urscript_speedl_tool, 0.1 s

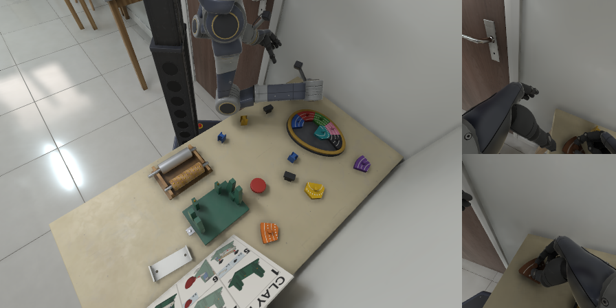R 322 690 734, -34 84 42, 78 0 63, 3, tips 16 34 125, 16 60 126, 6 44 71, -10 40 63, -21 39 57. L 224 574 840, 70 69 -19, -26 0 -97, 96, tips 15 12 123, 21 -106 124, 4 -106 125, -13 -107 122, -28 -104 102. Base. Camera 1522, 5 87 50, 100 -5 0

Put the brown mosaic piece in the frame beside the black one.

speedl(in_tool([0.016, -0.025, -0.119, -0.30, 0.01, 0.50]), a=5) # right
rq_move(255) # right
set_thumb([0.000, 0.000, 0.000]) # right
set_index([0.000, 0.000, 0.000]) # right
set_middle([0.000, 0.000, 0.000]) # right
set_ring([0.000, 0.000, 0.000]) # right
set_little([0.000, 0.000, 0.000]) # right
speedl(in_tool([0.000, 0.000, 0.000, 0.00, 0.00, 0.00]), a=5) # left
rq_move(0) # left
set_thumb([0.000, 0.000, 0.000]) # left
set_index([0.000, 0.000, 0.000]) # left
set_middle([0.000, 0.000, 0.000]) # left
set_ring([0.000, 0.000, 0.000]) # left
set_little([0.000, 0.000, 0.000]) # left
set_base([0.000, 0.000, 0.00])
